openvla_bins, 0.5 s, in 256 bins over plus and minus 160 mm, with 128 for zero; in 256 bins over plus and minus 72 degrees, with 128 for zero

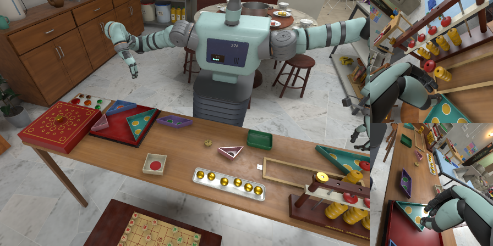R -246 -232 966, 1 71 70, 54 59 -60, 12, tips 13 27 104, 18 52 105, 3 52 105. L 604 72 710, -3 58 81, -20 -80 57, 11, tips 13 -28 103, 18 -50 104, 4 -54 105. Base. Camera 727, -1 -72 -70

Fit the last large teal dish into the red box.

128 128 128 128 128 128 38 128 128 128 128 128 128 128 128 128 195 164 151 134 112 115 57 127 137 131 128 120 130 128 125 130 128 128 128
